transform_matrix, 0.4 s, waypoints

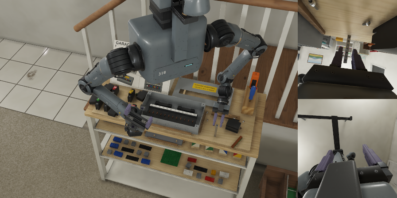R 240 -246 565, 38 0 92, 73 61 -30, 94. L 98 280 79, 63 -56 -54, 66 75 0, 30. Base. Camera 1128 -541 1625, -65 25 -72, 38 92 -3
right matrix: 0.569 0.727 0.384 0.240 -0.789 0.615 0.004 -0.246 -0.233 -0.305 0.923 0.565; gripper: 0.094
left matrix: -0.405 0.661 0.632 0.098 0.357 0.750 -0.556 0.280 -0.841 0.000 -0.540 0.079; gripper: 0.030
base: 0.000 0.000 0.000

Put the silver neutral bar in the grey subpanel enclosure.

left matrix: -0.406 0.661 0.631 0.117 0.359 0.750 -0.555 0.264 -0.840 0.001 -0.542 0.063
